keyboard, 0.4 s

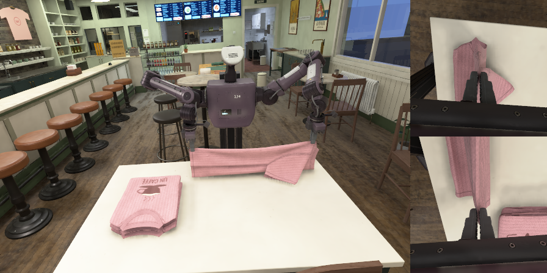R -105 568 1090, 0 99 12, 1 12 -99, 4. L 526 567 1097, 0 99 12, 1 12 -99, 4. Base. Camera 752, -3 42 91, 100 7 0

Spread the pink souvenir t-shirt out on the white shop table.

R> a1 r29 w34 i1 x4 L> a1 r29 w33 i1 j1 x1
